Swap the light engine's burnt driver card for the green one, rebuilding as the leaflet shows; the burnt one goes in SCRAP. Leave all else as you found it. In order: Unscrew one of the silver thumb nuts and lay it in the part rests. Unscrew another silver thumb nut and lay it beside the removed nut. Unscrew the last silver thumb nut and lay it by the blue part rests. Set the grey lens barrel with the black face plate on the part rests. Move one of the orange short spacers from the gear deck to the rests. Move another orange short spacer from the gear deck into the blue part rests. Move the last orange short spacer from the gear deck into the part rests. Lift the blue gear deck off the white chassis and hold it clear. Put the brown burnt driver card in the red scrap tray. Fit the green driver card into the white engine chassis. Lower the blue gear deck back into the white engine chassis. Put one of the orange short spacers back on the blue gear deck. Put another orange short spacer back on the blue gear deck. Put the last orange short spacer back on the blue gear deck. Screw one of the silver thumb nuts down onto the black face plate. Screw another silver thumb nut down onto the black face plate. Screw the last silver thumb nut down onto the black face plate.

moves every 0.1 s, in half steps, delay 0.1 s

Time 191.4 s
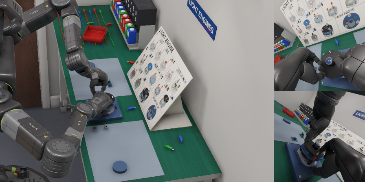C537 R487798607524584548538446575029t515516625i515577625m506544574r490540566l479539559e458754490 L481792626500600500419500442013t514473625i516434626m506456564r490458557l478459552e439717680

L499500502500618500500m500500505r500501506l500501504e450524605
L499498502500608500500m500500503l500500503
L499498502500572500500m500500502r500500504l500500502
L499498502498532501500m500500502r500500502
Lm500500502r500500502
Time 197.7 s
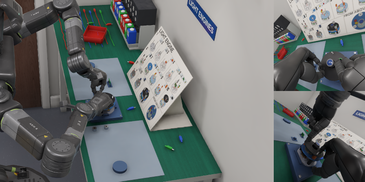C537 R487798607524584548538446575029t515516625i515577625m506544574r490540566l479539559e458754490 L481792626500600500443500418005t514468624i516440625m506456568r490460560l479460554e441718676

L498498501500400500500t503490497m500500497l500499498
Ri500493500 L500498500500400500500e525550464
L498498501500424500500m500499498r500499499l500499498e525566487
L499500502500460500500
Ri501493499
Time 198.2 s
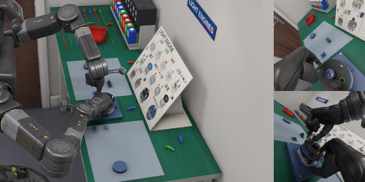C537 R487798607524584548538446575029t515516625i515577626m506544574r490540566l479539559e458754490 L481792626500600500521500402005t515467624i516439625m506456564r490459557l478459552e447728666

Lm500500499r499499499
hold
Lt502492498i501508498
Lt500497499i500503499r501500500
L498498501500506500500t500501500i500499500m500500501
L498498501500538500500t500501500i500499500e490470503
